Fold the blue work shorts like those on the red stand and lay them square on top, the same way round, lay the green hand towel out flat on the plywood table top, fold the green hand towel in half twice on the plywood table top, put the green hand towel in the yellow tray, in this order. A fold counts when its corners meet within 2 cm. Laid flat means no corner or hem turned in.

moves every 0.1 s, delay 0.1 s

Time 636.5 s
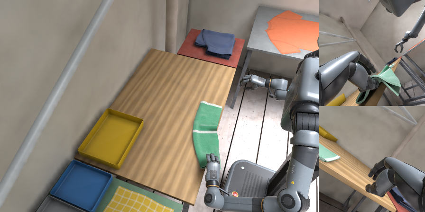C549 R639788544442577527431436532023t517527624i525567624m506567625r486567621e746738471 L571797413507554584496584447022t517477624i525440625m506437625r486436621e626739337

L500503498t500493500i499506500m500505500r500506500
L500503498t500493500i499506500m500505500r500506500
L500503498t500493499i499506499m500506499r501506500
L500502499499501500500t500493499i499506498m500506499r501506500
L499502499t500492499m500505499r501506500
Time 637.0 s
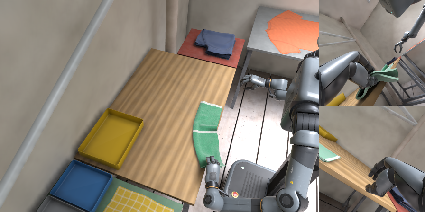C549 R639788544442577527431436532023t517527624i525567624m506567625r486567621e746738471 L571799412507554584495584447006t517469624i524447626m506445625r487445621e626740338

Lt500497499i500502499m500505500r501506500
Lm500506500
Lt500494499m500501499
Lt501483496i499509497m500502498
Lt503473491i499514494m500505496
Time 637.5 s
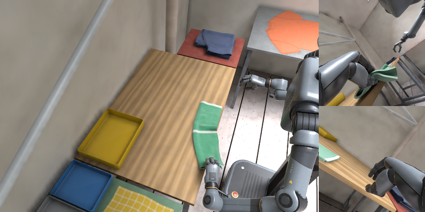C549 R638788544442577527431436532023t517527624i525567624m506567625r486567621e746738471 L571799412508554584495584446004t517469624i524447625m506449626r487452621e625740338

Lt504467486i498520492m500509495
hold
hold
Lt504467486i498520491m500510495
hold
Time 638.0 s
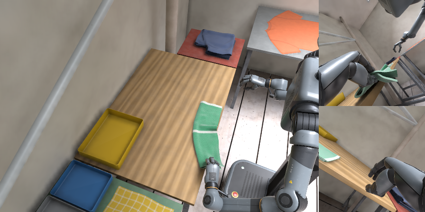C549 R639788544442577527431436532023t517527624i525567624m506567625r486567621e746738471 L571799412508554584495584446002t517466624i524448626m506448625r487452621e625740338

hold
L498499499
L495498498499502500500
L490496498498503501500
L487495498498504501500
L484495498498504500500
L482494497497505500500
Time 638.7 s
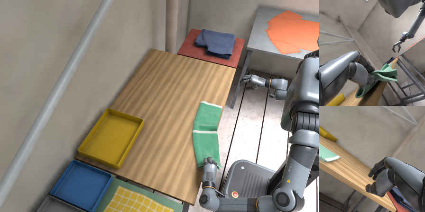C549 R639788544442577527431436532023t517527624i525567624m506567625r486567621e746738471 L567798411511556582492583445002t517466624i524447626m506448625r487452621e621739339

L480493498497505501500
L480494499497505500500
L480495500496506500500
L480494500496507501500
L480494501496507502500
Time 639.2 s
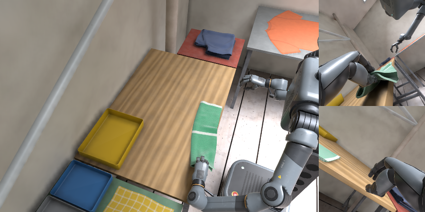C549 R639788544442577527431436532023t517527624i525567624m506567625r486567621e746738471 L557795410519561577486580441002t517466624i524448626m506448625r487452621e610738343

L480495502496507501500
L480496503496507501500
L480496504496507501500
L481496506495507502500
L481497507495507502500
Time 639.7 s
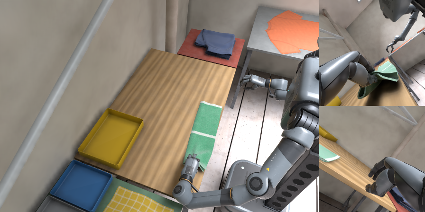C549 R639788544442577527431436532023t517527624i525567624m506567625r486567621e746738471 L546793411527566570476575439002t517466625i524448625m506448625r487452621e597737352

L482497507495506502500
L484497506496506502500
L487498505497505502500
L491498505497504501500
L495499503
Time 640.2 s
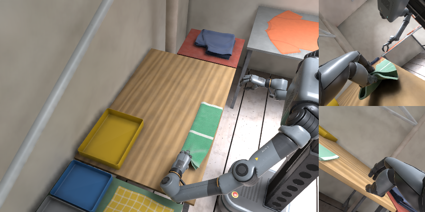C549 R638788544442577527431436532023t517527624i525567624m506567625r486567621e746738471 L538792414532572561466569437002t517466625i524448625m506449625r487452621e586735365

hold
hold
hold
hold
hold
L501496502499500501500
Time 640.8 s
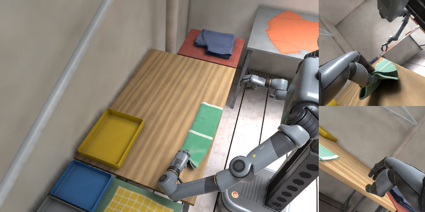C549 R638788544442577527431436532023t517527624i525567624m506567625r486567621e746738471 L536792415533573559464568436002t517466625i524448625m506449625r487452621e584735368

L502491505497500502500
L503486507495499502500
L505482509494499502500
L506479511493499503500
L507478513492499503500
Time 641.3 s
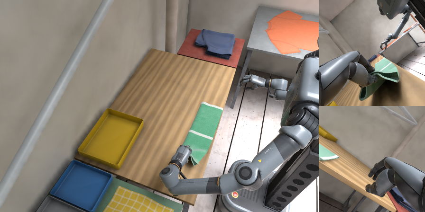C549 R638788544442577527431436532023t517527624i525567624m506567625r486567621e746738471 L538785418530579553463561430002t517466625i524448625m506449625r487452621e587731358

L508478515491500503500
L508478516492499503500
L508479517492499503500
L510481517492499503500
L510481517492499503500
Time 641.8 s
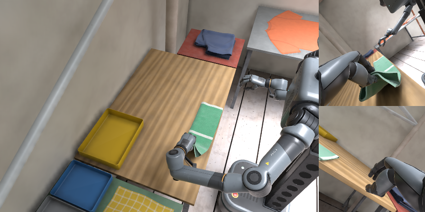C549 R638788544442577527431436532023t517527624i525567624m506567625r486567621e746738471 L542774426524588540460547421001t517467625i524448625m506449624r487452621e589721348

L510481518492499503500
L509481519492499503500
L509482519492498503500
L510483519492498503500
L510483519492499504500
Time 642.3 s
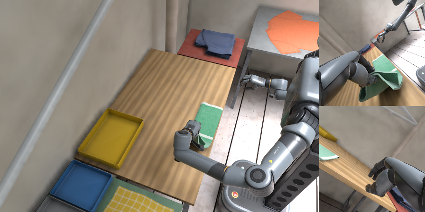C549 R638788544442577527431436532023t517527624i525567624m506567625r486567621e746738471 L548765435517595526460531414001t517467625i524448625m506449624r487452621e588712345

L510483519492500504500
L510483519492499504500
L509483520492499504500
L510484520491499503500
L510485521491499503500
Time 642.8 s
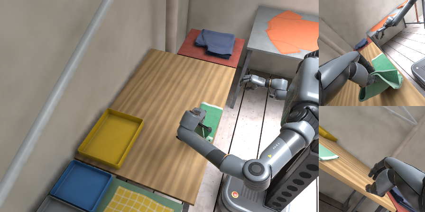C549 R639788544442577527431436532023t517527624i525567624m506567625r486567621e746738471 L553756445510599510459514410001t517467625i524448625m506449624r487452621e584705347

L511486522491500504500
L511487523490500504500
L511487523490500504500
L511489523490500504500
L512491523490500504500
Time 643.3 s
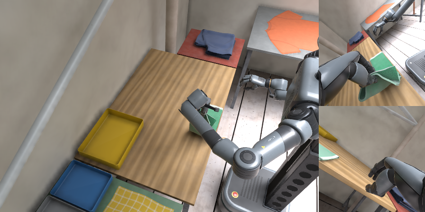C549 R638788544442577527431436532023t517527624i525567624m506567625r486567621e746738471 L559750456502600492459494409001t517467625i524449625m506449624r487452621e576701357

L510493521490500505500
L508495518491500504500
L506497513493500503500
L504498509495500502500
L502499505497500501500
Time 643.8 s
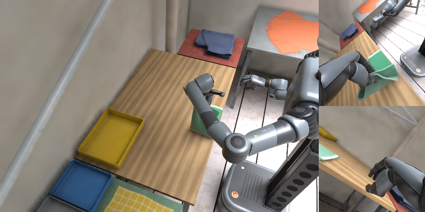C549 R639788544442577527431436532023t517527624i525567624m506567625r486567621e746738471 L563747465494597476460476411001t517467625i524449625m506450624r487452621e569698370

L501500501499500501500
hold
hold
hold
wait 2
L501501504498500500500
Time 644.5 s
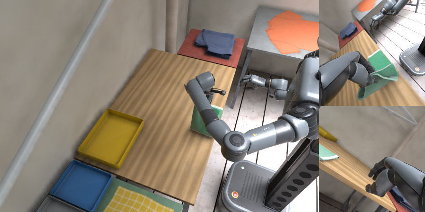C549 R638788544442577527431436532023t517527624i525567624m506567625r486567621e746738471 L563747465493596474461474412001t517467625i524449625m506450624r487452621e568697372

L503502508496499501500
L505503512495499501500
L507504516493499502500
L508506518491499503500
L508508519491499503500
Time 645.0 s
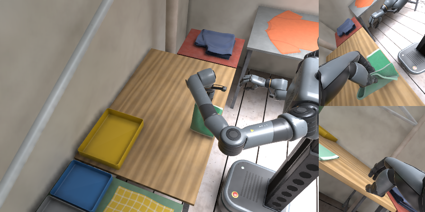C549 R638788544442577527430436532023t517527624i525567624m506567625r486567621e746738471 L565748470492594467462467414001t517467625i524449625m506450624r487453621e566697380

L508510520491499502500
L508511519491499502500
L507512518492499503500
L507513517493499503500
L507514516493499503500
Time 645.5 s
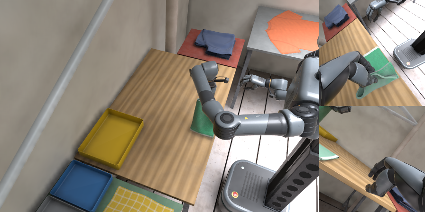C549 R638788544442577527430436532023t517527624i525567624m506567625r486567621e746738471 L569753479488587452466451420001t517467625i524449625m506450624r487453621e564697397

L507514516493499502500
L507514516493499502500
L507515516493499502500
L506516515493499502500
L506516514494499502500
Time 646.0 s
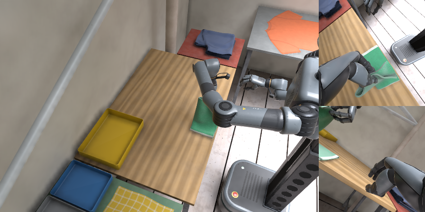C549 R638788544442577527430436532023t517527624i525567624m506567625r486567621e746738471 L573761487486579440470439427001t517467625i524449625m506450624r487453621e566698413

L506516514495500502500
L506517514495500502500
L506517514494499502500
L506517513494499502500
L506517513495499502500
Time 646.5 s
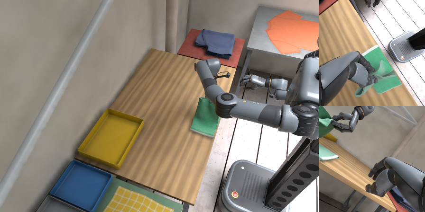C549 R638788544442577527430436532023t517527624i525567624m506567625r486567621e746738471 L576770494484571431474430434001t517467625i524449625m506450624r487453621e572702428

L505517513496500502500
L505516513497500501500
L505517512498500501500
L505518512498500501500
L505517512498500501500
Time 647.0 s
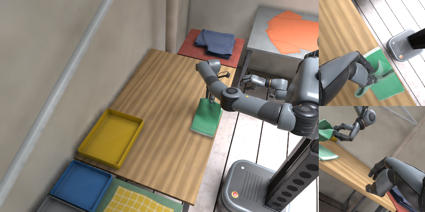C549 R639788544442577527431436532023t517527624i525567624m506567625r486567621e746738471 L579779501483565426476424440001t517467625i524449625m506450624r487453621e580706440

L506517512
L505517511
L505516510
L504515509
L503512507501500500500
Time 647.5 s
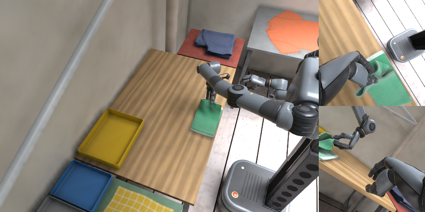C549 R639788544442577527431436532023t517527624i525567624m506567625r486567621e746738471 L582788507483563424477423441001t517467625i524449625m506450624r487453621e591711449

L502508504
L501504502
L500501501
hold
L500499500501500500500
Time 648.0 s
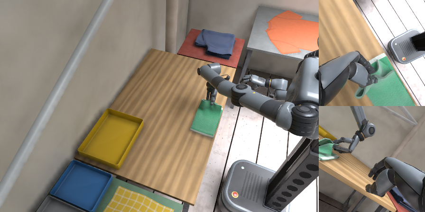C549 R639788544442577527431436532023t517527624i525567624m506567625r486567621e746738471 L583792510483564425477423440001t517467625i524449625m506450624r487453621e596713452

hold
hold
hold
hold
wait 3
R498500499 L499500499 B500500498
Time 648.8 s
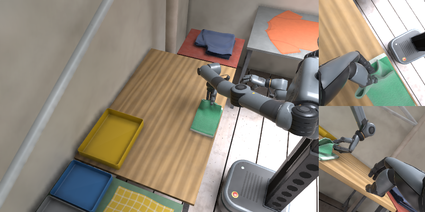C549 R639788544442577527431436532023t517527624i525567624m506567625r486567621e746738471 L583791510483564425477424440001t517467625i524449625m506450624r487453621e595713451

L499500498 B500500496
R498500499500499500500 L498500498 B500500493
R497500499 L498500498500499500500 B500500489
R496500499500499500500 L497500496 B500500487
R495500498500498500500 L496500495500498500500 B500500485
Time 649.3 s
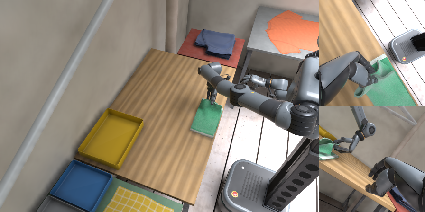C549 R640788544442577528431436533023t517527624i525567624m506567625r486567621e746739470 L584792511482564426475424440001t517467625i524449625m506450624r487453621e594713452

R492500496500498500500 L494500493499497500500 B500500483
R490500496500498500500 L493499491499497500500 B500500481
R489499496500497500500 L492499489500497500500 B500500479
R488499495500496500500 L491500488500497500500 B500500479
R486500494500496500500 L490500488500497500500 B500500478
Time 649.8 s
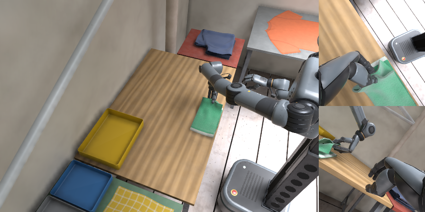C549 R642788545443577529432436535023t517527624i525567624m506567625r486567621e748740469 L585791513480564426474424441001t517467625i524449625m506450624r487452621e590712454

R485500494500496500500 L489500487500496500500 B500500477
R485500495500496500500 L489500486500496500500 B500500476
R485500495500496500500 L489500486500496500500 B500500476
R484500494500496500500 L489499486500495500500 B500500477
R484500494500495500500 L488499485499495500500 B500500478
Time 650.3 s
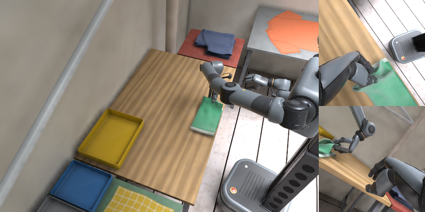C549 R644788546443577530432436535023t517527624i525567624m506567625r486567621e751743470 L586792514479564427474424441001t517467625i524449625m506450624r487452621e583712455

R483499494500495500500 L488500485499496500500 B500500479
R484499494500496500500 L488500486500496500500 B500500481
R485500494500496500500 L489500487500496500500 B500500482
R486500495500496500500 L490500487500496500500 B500500484
R487500496500497500500 L491500488500496500500 B500500486
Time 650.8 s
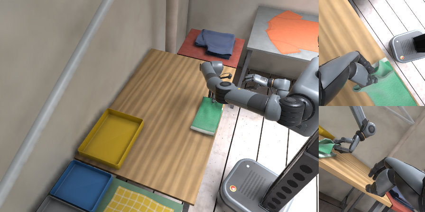C549 R643788545443577530432436535023t517527624i525567624m506567625r486567621e754746472 L586792514479564426474424441001t517467625i524449625m506450624r487452621e577712455

R489500496500497500500 L492500490499497500500 B500500489
R490499496500497500500 L493499491499498499500 B500500491
R492500496 L493499492500498500500 B500500494
R493500497500498500500 L495500494500498500500 B500500497
R495500498 L496500495500498500500
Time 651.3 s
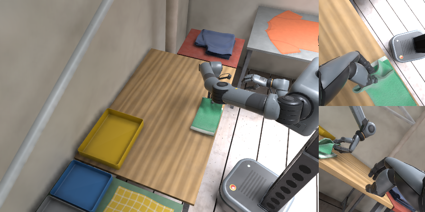C549 R641788545443577529431436534023t517527624i525567624m506567625r486567621e754748473 L585791512480564426475423441001t517467625i524449625m506450624r487452621e573711454

R496500499500499500500 L497500496
R497500499 L498500497
R498499499
hold
hold
